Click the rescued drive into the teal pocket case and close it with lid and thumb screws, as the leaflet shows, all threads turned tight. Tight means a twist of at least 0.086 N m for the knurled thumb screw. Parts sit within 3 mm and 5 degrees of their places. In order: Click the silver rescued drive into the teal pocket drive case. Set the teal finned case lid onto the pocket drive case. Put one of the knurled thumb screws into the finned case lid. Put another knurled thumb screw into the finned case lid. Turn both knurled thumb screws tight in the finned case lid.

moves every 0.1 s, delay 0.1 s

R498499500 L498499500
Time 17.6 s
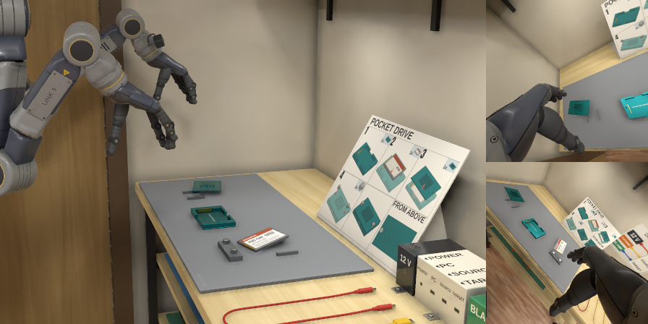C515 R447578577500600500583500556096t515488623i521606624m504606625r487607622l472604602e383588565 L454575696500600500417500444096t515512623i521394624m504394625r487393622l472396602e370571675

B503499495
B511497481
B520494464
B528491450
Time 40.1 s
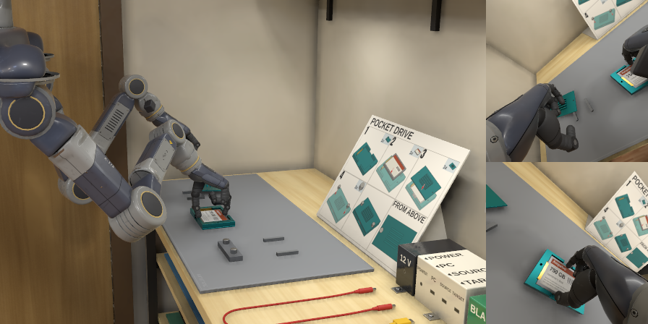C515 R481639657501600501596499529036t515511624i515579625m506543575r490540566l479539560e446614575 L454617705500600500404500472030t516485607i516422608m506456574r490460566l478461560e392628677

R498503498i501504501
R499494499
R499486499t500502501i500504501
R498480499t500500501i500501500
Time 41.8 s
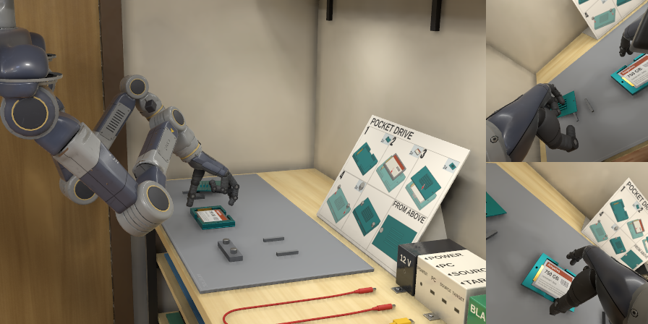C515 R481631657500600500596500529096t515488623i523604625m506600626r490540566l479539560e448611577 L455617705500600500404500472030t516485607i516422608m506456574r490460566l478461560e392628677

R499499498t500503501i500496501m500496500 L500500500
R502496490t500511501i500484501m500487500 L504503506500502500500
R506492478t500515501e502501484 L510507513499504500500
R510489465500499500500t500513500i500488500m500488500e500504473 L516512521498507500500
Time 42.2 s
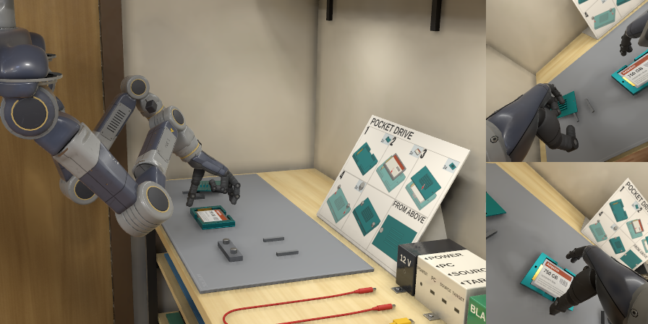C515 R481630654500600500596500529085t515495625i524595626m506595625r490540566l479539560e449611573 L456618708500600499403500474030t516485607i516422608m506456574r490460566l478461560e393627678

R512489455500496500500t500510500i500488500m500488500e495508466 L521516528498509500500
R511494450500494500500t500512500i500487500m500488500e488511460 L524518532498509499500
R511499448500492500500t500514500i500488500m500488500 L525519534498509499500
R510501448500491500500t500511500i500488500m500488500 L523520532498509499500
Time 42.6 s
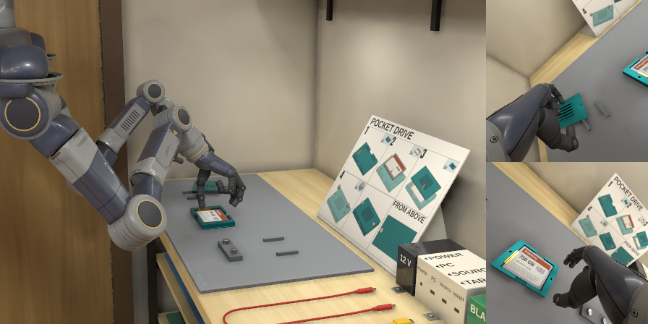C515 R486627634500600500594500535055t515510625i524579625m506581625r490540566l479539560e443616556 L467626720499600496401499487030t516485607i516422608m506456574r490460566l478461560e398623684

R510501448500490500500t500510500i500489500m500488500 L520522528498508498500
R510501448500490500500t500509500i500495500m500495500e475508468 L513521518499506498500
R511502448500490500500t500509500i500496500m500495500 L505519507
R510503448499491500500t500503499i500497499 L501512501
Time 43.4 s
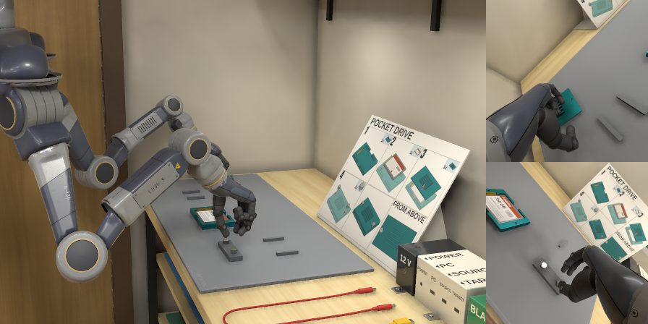C515 R494631593500600501581499559016t516532623i523562624m506564624r490540565l479539559e421623539 L475637730500600493400500498030t516485607i516422608m506456574r490460566l478461560e401621688

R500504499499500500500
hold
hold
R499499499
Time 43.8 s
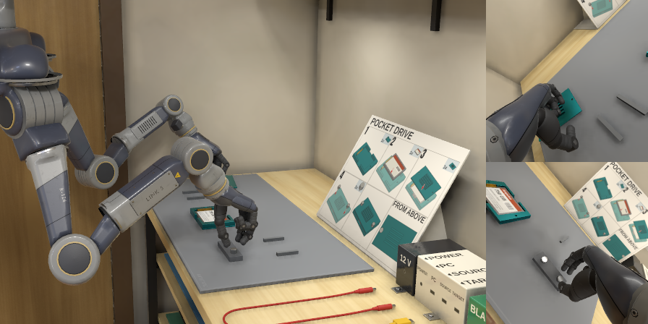C515 R495634593500600500581500559023t515528624i524566625m506566625r490540566l478539560e421624539 L475637730500600493400500498030t516485607i516422608m506456574r490460566l478461560e401621688

hold
hold
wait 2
L503497505505497500500
L508496512509495501500
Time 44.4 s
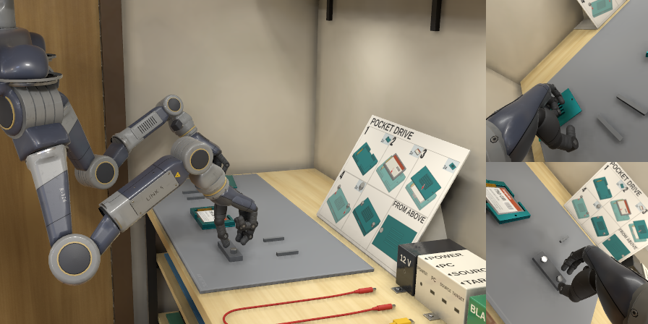C515 R495633593500600500581500559024t515528624i524566625m506567625r490540566l478539560e421624539 L475637731500600494400500497030t516485607i516422608m506456574r490460566l478461560e401621688

L514497518510494501500
L517500522509494500500
L515502520506496500500
L511503515503499500500
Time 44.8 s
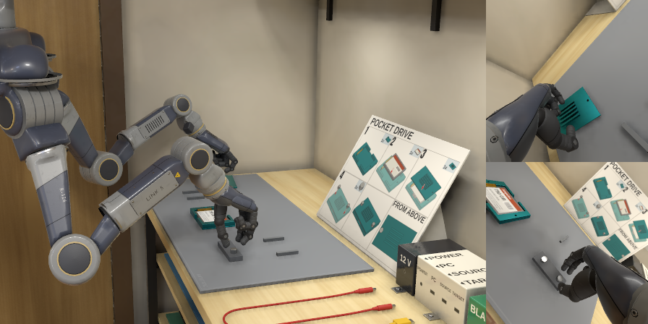C515 R495633593500600500581500559024t515528624i524566625m506567625r490540566l478539560e421624539 L482637740498600508401499488030t516485607i516422608m506456574r490460566l478461560e404618690

L505502508
hold
L499499500
hold
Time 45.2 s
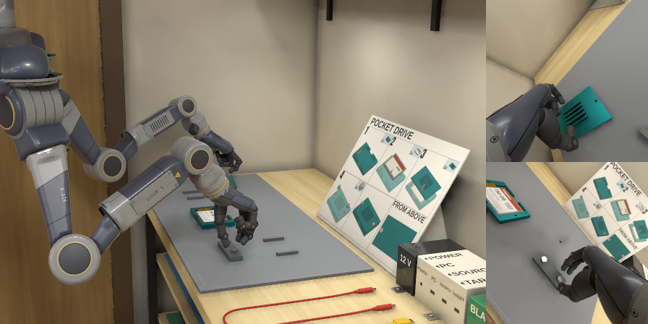C515 R495633593500600500581500559024t515528624i524566625m506567625r490540566l478539560e421624539 L484638743499600509401500488030t516485607i516422608m506456574r490460566l478461560e405617692

hold
L499504500
L499508499
L499510499
L500510499
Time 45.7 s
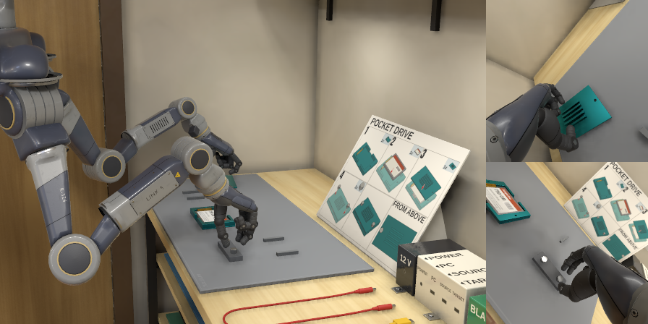C515 R495633593500600500581500559024t515528624i524566625m506567625r490540566l478539560e421624539 L484640743499600509401500488030t516485607i516422608m506456574r490460566l478461560e405618691

L500510500
L499508500
L499505499
hold
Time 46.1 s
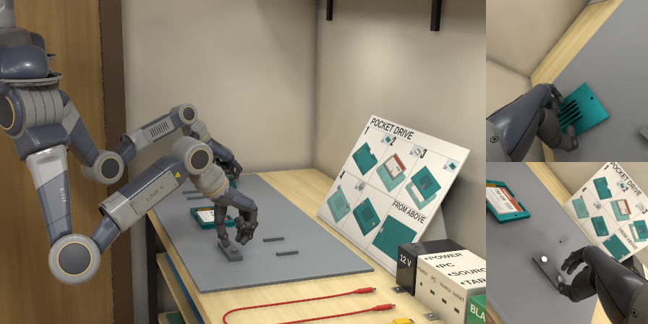C515 R495633593500600500581500559024t515528624i524566625m506567625r490540566l478539560e421624539 L484644743499600509401500488030t516485607i516422608m506456574r490460566l478461560e404619690

hold
Lt501495499i501505500
hold
hold
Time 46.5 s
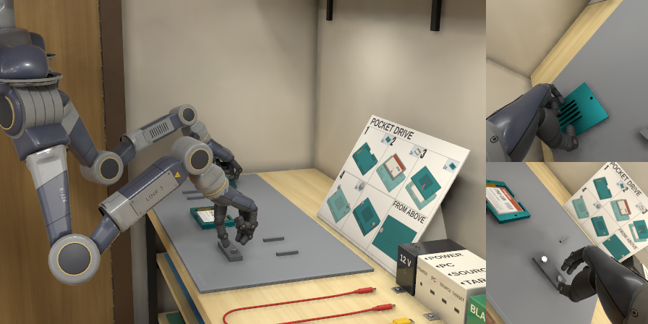C515 R495633593500600500581500559024t515528624i524566625m506567625r490540566l478539560e421624539 L484644743499600509401500488027t516483607i516424607m506456574r490460566l478461560e404619690

Lt500498500i500505500
Lt499501500
Li500504501
Lt500498500i500501500
Lt501494499i501504499m500500497r500500498l501500498
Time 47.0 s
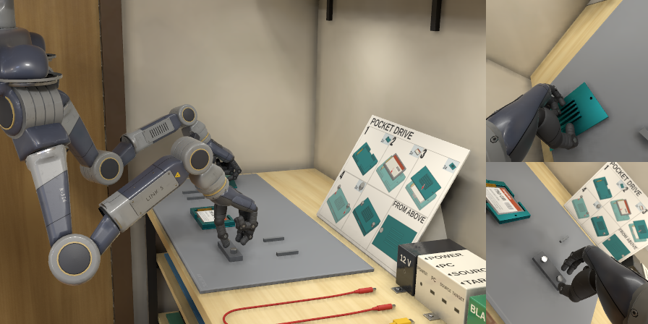C515 R495633593500600500581500559024t515528624i524566625m506567625r490540566l478539560e421624539 L484644743499600509401500488024t516482606i517429607m506456574r490460566l478461560e404619690

Lt501490498i501507497r500500497
Lm500500497l501500497
Lt501490498i501510498m500500497r500500497l501500497
Lm500500497r500500497
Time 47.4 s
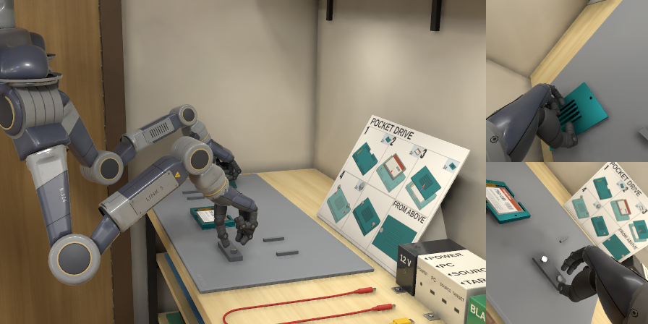C515 R495633593500600500581500559024t515528624i524566625m506567625r490540566l478539560e421624539 L484644742499600509401500488022t516479606i517429607m506456571r490460563l479461557e404619690

Lm500500497l500500498
Lm500500497r500500497l500500498
L499496500
L499487500t501490497m500500497r500499497l500499498
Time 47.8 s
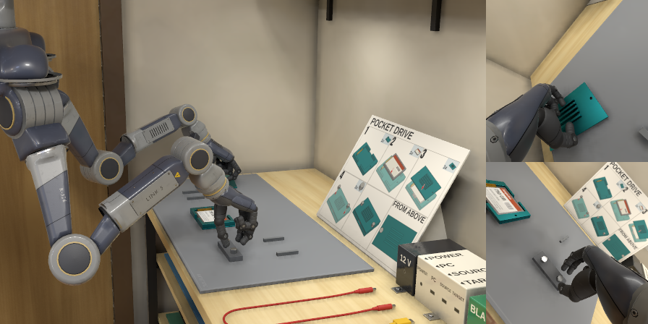C515 R495633593500600500581500559024t515528624i524566625m506567625r490540566l478539560e421624539 L484644742499600509401500488022t516479607i517429608m506456567r490460560l479461554e404619690

L499480497
L499479490500499500500i502509496m500500497r500499498l500499498
L499485478
L498493465500498500500m500499498r500499498l500499499
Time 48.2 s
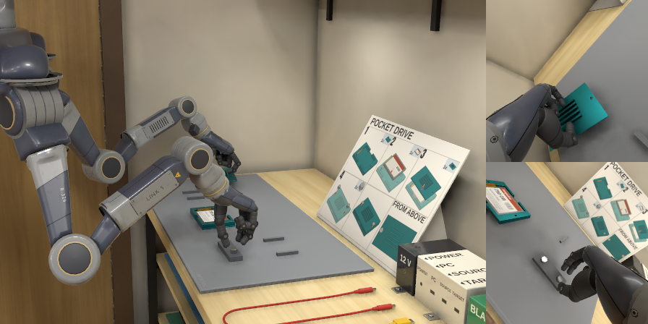C515 R495633593500600500581500559024t515528624i524566625m506567625r490540566l478539560e421624539 L484637738499600509401500487021t517479607i517429608m506456564r490459557l478460552e405619689

L498498456500497500500
L499499452500497500500
L498499451500497500500r499499499l500499499
L498499452500497500500
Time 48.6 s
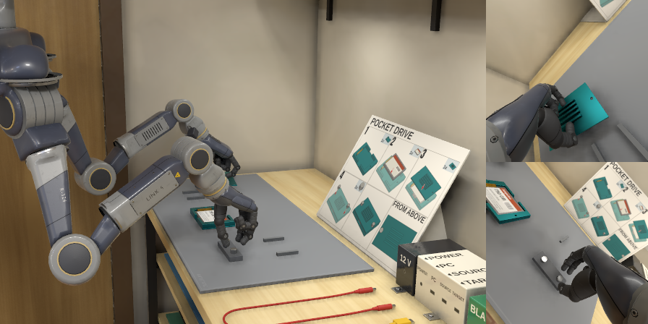C515 R495633593500600500581500559024t515528624i524566625m506567625r490540566l478539560e421624539 L483636720499600509401500483022t517479607i517429608m506455563r490458556l478459551e401623682

L498499453500497500500
L499499452499497500500
L499499452499497500500
L498500452500497500500
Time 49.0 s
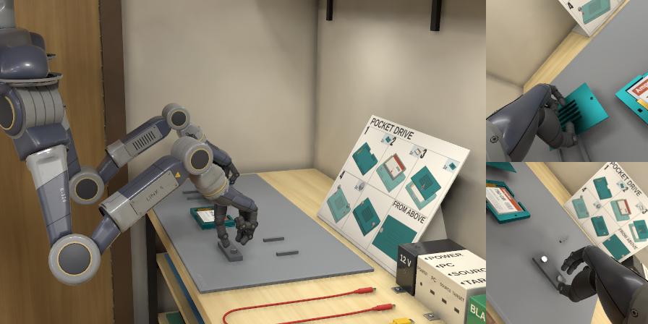C515 R495633593500600500581500559024t515528624i524566625m506567625r490540566l478539560e421624539 L483636696498600508402500478022t517479607i517429608m506455563r490457556l478458551e395627673

L498500452500497500500
L498499452500498500500
L498499453500498500500
L498499454499497501500
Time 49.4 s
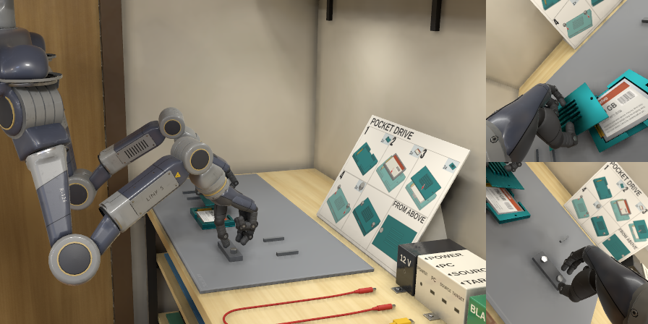C515 R495633592500600500581500559024t515528624i524566625m506567625r490540566l478539560e421624539 L482636677498600509403501474022t517479607i517429608m506455563r490457556l478458551e393628669

L498501461
L499505473500499500500
L499506485500499500500
hold
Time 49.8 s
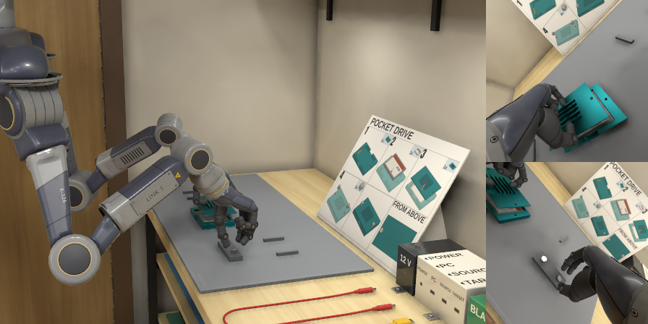C515 R495634592500600500581500559024t515528624i524566625m506567625r490540566l478539560e421624539 L481638662497600509404500471022t517479607i517429608m506455563r490457556l478458551e393628666

hold
hold
hold
hold
L499499501
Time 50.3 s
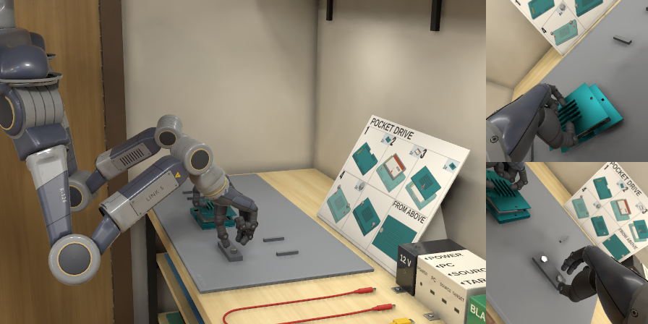C515 R495633592500600500581500559024t515528624i524566625m506567625r490540566l478539560e421624539 L481638662497600508404500471022t517479607i517429608m506455563r490457556l478458551e393628666

hold
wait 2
L498500496500500497500
L497502492500500495500
L497503491500500495500
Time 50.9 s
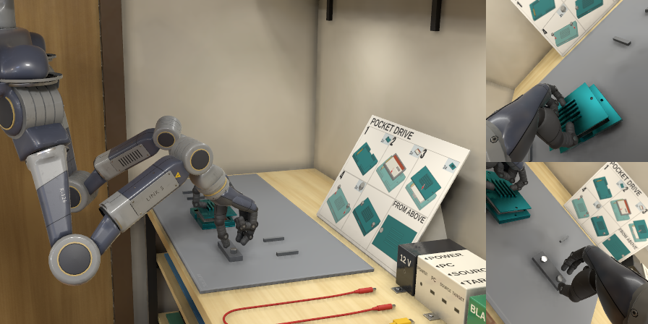C515 R495634592500600500581500559024t515528624i524566625m506567625r490540566l478539560e421624539 L481639660501600508404503471022t517479607i517429608m506455563r490457556l478458551e391629666

L498503492499500496500
L498504496
L499505499
L499503500
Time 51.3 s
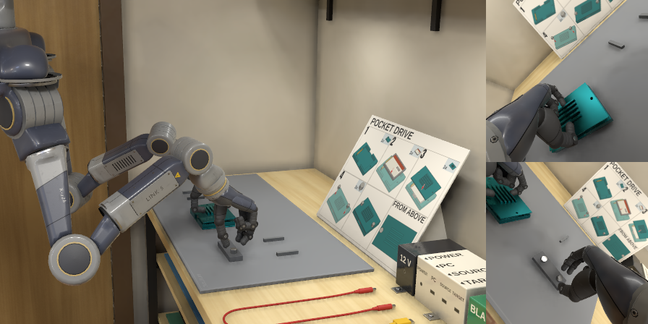C515 R495633592500600500581500559024t515528624i524566625m506567625r490540566l478539560e421624539 L481641658504600507404506471022t517479607i517429608m506455563r490457556l478458551e388630665

hold
hold
L497500500t502491498i501510496r500499500
L496499500
L496500500500500501500
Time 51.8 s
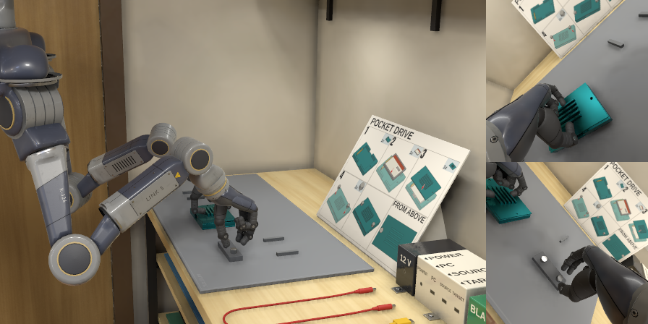C515 R495634592500600500581500559024t515528624i524566625m506567625r490540566l478539560e421624539 L481641658504600507404506471022t516479607i517429608m506455563r490457556l478458551e388630665

L497501500499500503500
L499501500499500503500
L500501500499500502500
hold
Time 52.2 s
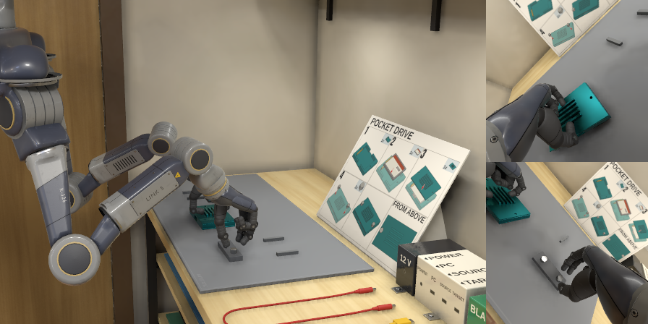C515 R495634592500600500581500559024t515528624i524566625m506567625r490540566l478539560e421624539 L480641658501600507404502471022t517479607i517429608m506455563r490457556l478458551e389630665

hold
L499501501t501493498i501508497
Lt500498499i500503499
Lt500501500i500499500
Lt500503500i500498500
Lt499504500i499497500
Lt499505501i500496500
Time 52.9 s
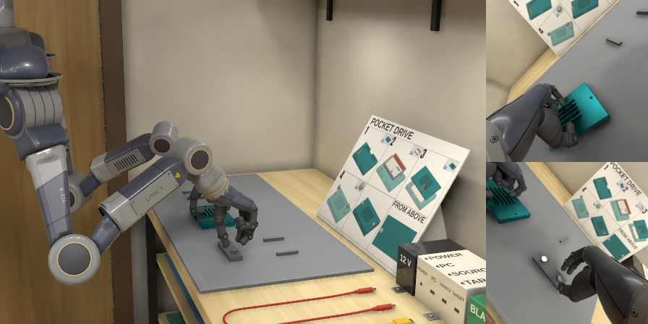C515 R495633592500600500581500559024t515528624i524566625m506567625r490540566l478539560e421624539 L480642658500600506404502471024t517480606i517427607m506455563r490457556l478458551e389629665

Lt498505502i499493500m500501505r500502504l501502504
Lt498505502m500502507r500501503l500501503
Li500498500m500502508r500502507l501502506
Lt499504501m500500506r500501504
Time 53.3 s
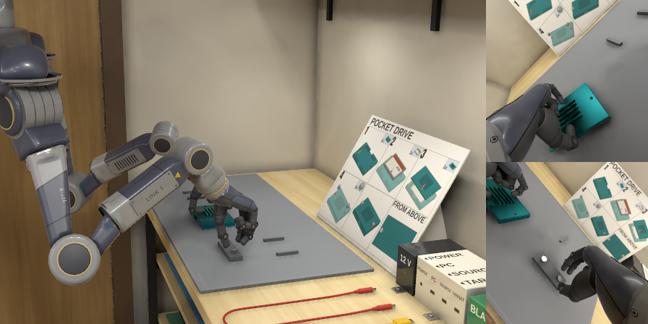C515 R495633592500600500581500559024t515528624i524566625m506567625r490540566l478539560e421624539 L480641658500600506404502471030t515484608i516421607m506457568r490458559l478459554e389629665

L498500501t500504501i500501500m500499504r500500504l500501502
L498494501m500499503r500500502l500500502
L499485501498500500500r500500502
L499477500497500499500t501499499r500500502
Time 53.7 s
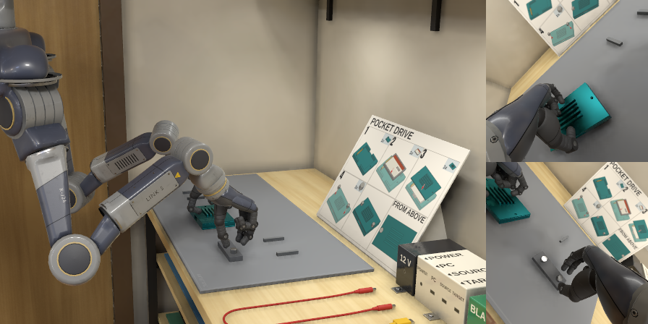C515 R495634592500600500581500559024t515528624i524566625m506567625r490540566l478539560e421624539 L480640658499600506404501471033t515487608i516421607m506457573r490459563l478461557e390629665

L499474501497500499500t501497498r500500502l501500502
L499477501497500500500r500501501
L499483501497500500500r500501501
L499490500
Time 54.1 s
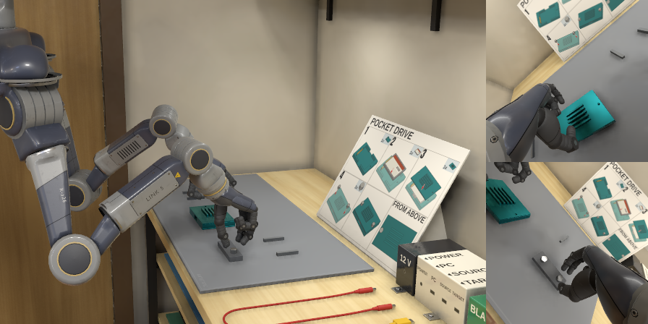C515 R495633592500600500581500559024t515528624i524566625m506567625r490540566l478539560e421624539 L480630658500600501404500471031t516485607i516421607m506456574r490459566l479461559e396627665

hold
hold
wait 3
Lt500502504i500497506m500500504
Lt503509512i502488515m499495523
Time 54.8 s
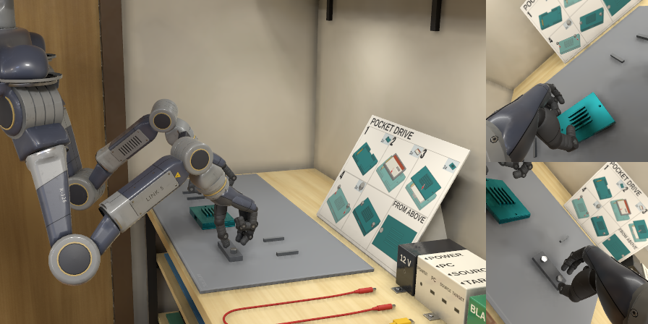C515 R495633592500600500581500559024t515528624i524566625m506567625r490540566l478539560e421624539 L480628658500600500404500471031t516484607i516421608m506456574r490460566l479461560e397627665

Lt500518516i503479516m498472544
Lt497523512i505479510m499448544
Lt499518505i505489503m499447527
Lt499510500i505497501m502462508
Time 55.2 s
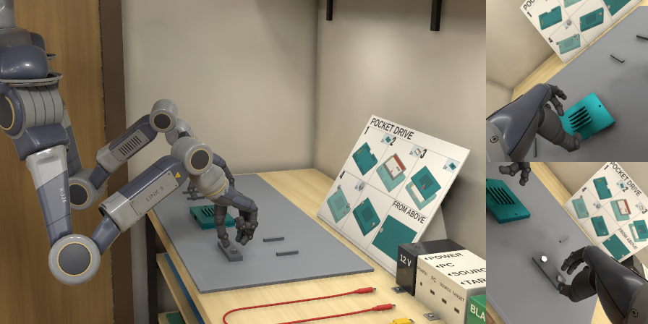C515 R495633592500600500581500559024t515528624i524566625m506567625r490540566l478539560e421624539 L480628658500600500404500471082t515506624i519397625m504421623r490460566l479461560e397627665

Lt500504499i503498500m502482501
hold
L498499502t499496501i501506501m501505500
L493497510500502500500t500488501i500512500m500511499
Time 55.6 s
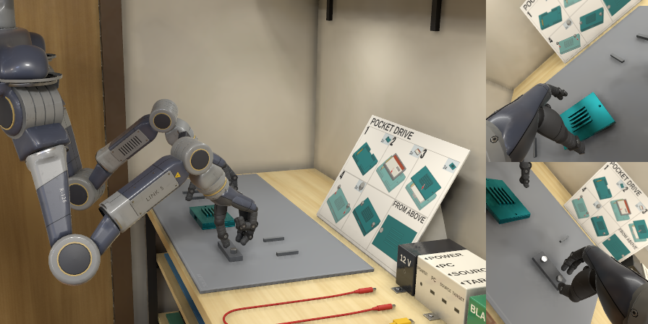C515 R495633592500600500581500559024t515528624i524566625m506567625r490540566l478539560e421624539 L480628658500600500404500471096t515512623i523395625m506394626r490460566l479461560e397627665

L487495519500504500500t500489501i500510500
L481493529500506500500t500488500m500512500
L477491537500508500500t500489500i501508499m500513500
L475490541500508500500t500488500i500511500m500512500
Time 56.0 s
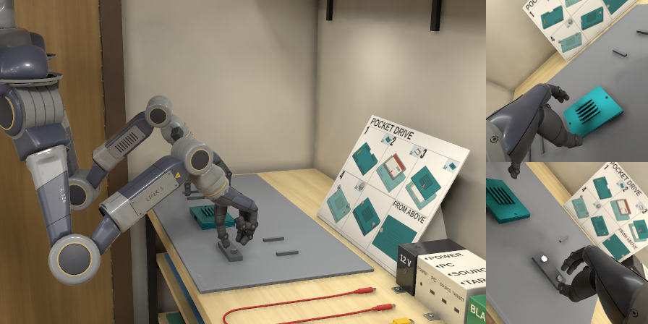C515 R495634592500600500581500559024t515528624i524566625m506567625r490540566l478539560e421624539 L475626665500600500403500477078t515500624i523408626m506406625r490460566l479461560e393628667

L474490542500509500500t500488500i500512500m500512500
L474489542500509500500t500489500i500512500m500512500
L474490541500509501500t500490500i500512500m500512500
L475490540500509501500t500491500i500512500m500511500
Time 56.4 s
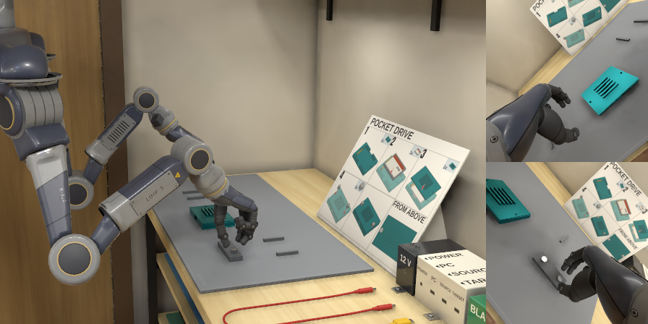C515 R495633593500600500581500559024t515528624i524566625m506567625r490540566l478539560e421624539 L463621686500600500400500492045t515484624i524423625m506424625r490460566l479461560e390629673

L476491537500508500500t500491500i500505500m500505500
L481492529500506500500t500497500i500505500m500504500
L487495520500504500500t500497500
L493497511t500497499i500503499m500502499
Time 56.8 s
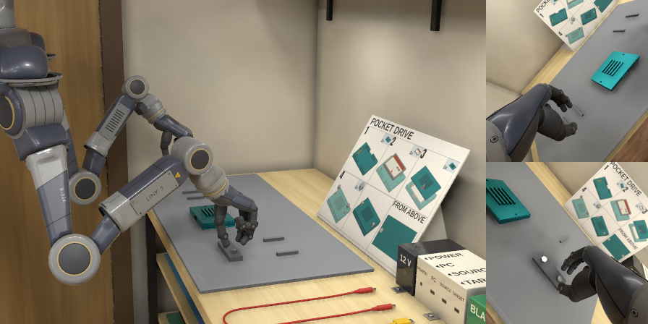C515 R495633593500600500581500559024t515528624i524566625m506567625r490540566l478539560e421624539 L454618701501600500400501503028t515476625i524432626m506433625r490460566l479461560e392627678

Lt501485496i499508498m500507498r500500498l500500498
Lt500496500i500502500m500501500r500499500l500501500
Lt501490498i500505499m500504499r500500498l500500498
Lt499506502i501496501m500496501r500500501l500500501
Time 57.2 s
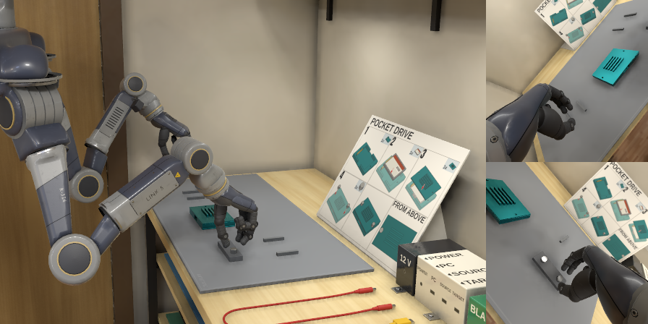C515 R495633593500600500581500559024t515528624i524566625m506567625r490540566l478539560e421624539 L453617703500600500400500503015t516467623i523437625m506437624r490460565l479461559e393627678

Lm500497501
L499500499
hold
hold
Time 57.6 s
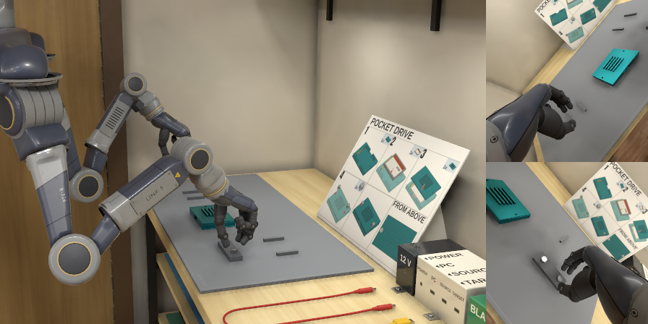C515 R495633593500600500581500559024t515528624i524566625m506567625r490540566l478539560e421624539 L453618702500600500400500503022t515471624i524435625m506434625r490460566l478461559e393627678

hold
R499504500
R498509500
R498510501
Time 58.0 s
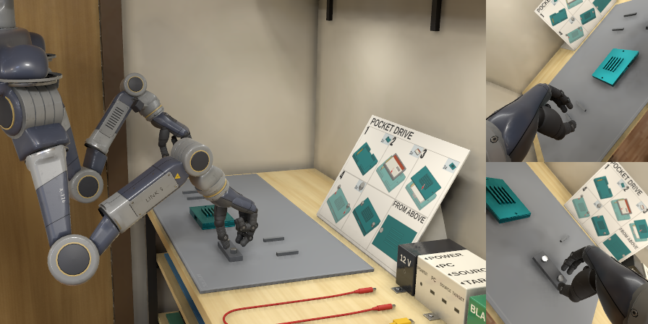C515 R495635593500600500581500559024t515528624i524566625m506567625r490540566l478539560e421624539 L454618702500600500400500503023t515472624i524434625m506434625r490460566l478461560e393627678

R499509501
R499505500
hold
hold
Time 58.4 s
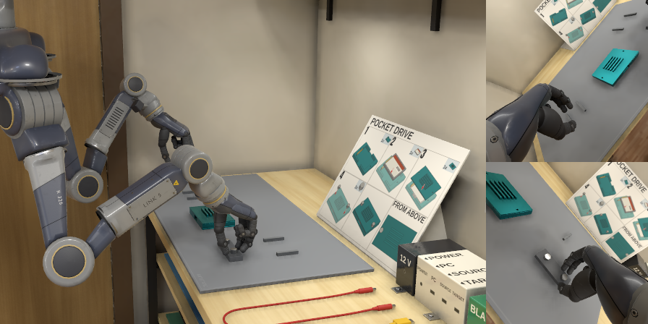C515 R495638593500600500581500559024t515528624i524566625m506567625r490540566l478539560e418625540 L453618702500600500400500503023t515472624i524434625m506434625r490460566l478461560e393627678

Ri499500501
R499500500
hold
R499501500
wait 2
Rt500505500i501494500m500495500
hold
Ri500493500m500495500
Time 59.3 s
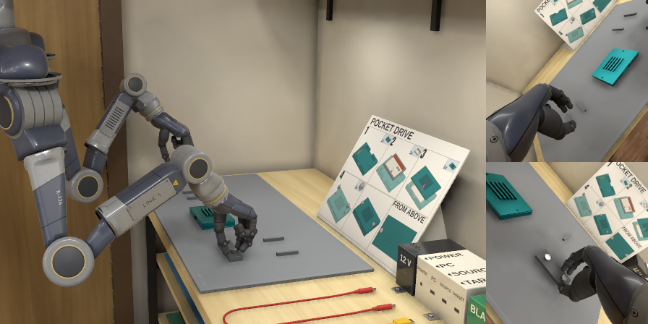C515 R495638593501600500581499559020t515530624i524565626m506564625r490540566l478539560e418625541 L453618702500600500400500503023t515472624i524434625m506434625r490460566l478461560e393627678

Rt500504500i500491499m500495500
Rt500504500i499491499m500495500
Rt500504500i499490499m500495500
Rt500499500i499491499m500495500
